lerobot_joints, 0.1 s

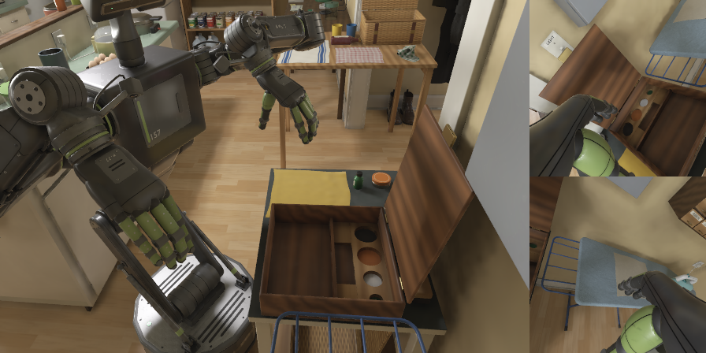R joints 91 66 -48 108 -101 102 -145, 453 -341 393, 0 0 -100, 100 0 0, 96, tips 15 -12 123, 21 106 124, 4 106 125, -13 107 122, -28 104 102. L joints 108 30 -76 118 77 -101 85, 422 58 348, 0 0 -100, -100 0 0, 96, tips 15 12 123, 21 -106 124, 4 -106 125, -13 -107 122, -28 -104 102. Torso joints 424. Base. Camera 801 -543 761, -47 64 -60, 83 56 -5
{"right_j1.pos": 90.7, "right_j2.pos": 65.7, "right_j3.pos": -47.8, "right_j4.pos": 107.7, "right_j5.pos": -101.2, "right_j6.pos": 102.0, "right_j7.pos": -144.6, "right_grip.pos": 100, "right_thumb_x.pos": 14.9, "right_thumb_y.pos": -12.0, "right_thumb_z.pos": 123.1, "right_index_x.pos": 21.1, "right_index_y.pos": 105.6, "right_index_z.pos": 124.2, "right_middle_x.pos": 3.9, "right_middle_y.pos": 106.3, "right_middle_z.pos": 125.3, "right_ring_x.pos": -12.6, "right_ring_y.pos": 106.7, "right_ring_z.pos": 121.6, "right_little_x.pos": -28.2, "right_little_y.pos": 104.3, "right_little_z.pos": 102.2, "left_j1.pos": 108.0, "left_j2.pos": 30.1, "left_j3.pos": -76.3, "left_j4.pos": 117.9, "left_j5.pos": 77.2, "left_j6.pos": -100.9, "left_j7.pos": 84.6, "left_grip.pos": 100, "left_thumb_x.pos": 15.0, "left_thumb_y.pos": 12.0, "left_thumb_z.pos": 123.1, "left_index_x.pos": 21.1, "left_index_y.pos": -105.6, "left_index_z.pos": 124.2, "left_middle_x.pos": 3.9, "left_middle_y.pos": -106.2, "left_middle_z.pos": 125.3, "left_ring_x.pos": -12.6, "left_ring_y.pos": -106.9, "left_ring_z.pos": 121.5, "left_little_x.pos": -28.1, "left_little_y.pos": -104.4, "left_little_z.pos": 102.2, "t1.pos": 424.0, "forward.pos": 0.0, "left.pos": 0.0, "turn_left.pos": 0.0}

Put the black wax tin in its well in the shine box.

{"right_j1.pos": 90.9, "right_j2.pos": 65.6, "right_j3.pos": -47.8, "right_j4.pos": 108.0, "right_j5.pos": -101.1, "right_j6.pos": 102.3, "right_j7.pos": -144.2, "right_grip.pos": 100, "right_thumb_x.pos": 14.9, "right_thumb_y.pos": -12.0, "right_thumb_z.pos": 123.1, "right_index_x.pos": 21.1, "right_index_y.pos": 105.6, "right_index_z.pos": 124.2, "right_middle_x.pos": 3.9, "right_middle_y.pos": 106.3, "right_middle_z.pos": 125.3, "right_ring_x.pos": -12.6, "right_ring_y.pos": 106.7, "right_ring_z.pos": 121.6, "right_little_x.pos": -28.2, "right_little_y.pos": 104.3, "right_little_z.pos": 102.2, "left_j1.pos": 108.1, "left_j2.pos": 30.5, "left_j3.pos": -76.1, "left_j4.pos": 118.3, "left_j5.pos": 77.3, "left_j6.pos": -101.0, "left_j7.pos": 84.7, "left_grip.pos": 100, "left_thumb_x.pos": 15.0, "left_thumb_y.pos": 12.0, "left_thumb_z.pos": 123.1, "left_index_x.pos": 21.1, "left_index_y.pos": -105.6, "left_index_z.pos": 124.2, "left_middle_x.pos": 3.9, "left_middle_y.pos": -106.2, "left_middle_z.pos": 125.3, "left_ring_x.pos": -12.6, "left_ring_y.pos": -106.9, "left_ring_z.pos": 121.5, "left_little_x.pos": -28.2, "left_little_y.pos": -104.4, "left_little_z.pos": 102.2, "t1.pos": 424.0, "forward.pos": 24.0, "left.pos": -31.7, "turn_left.pos": 1.7}
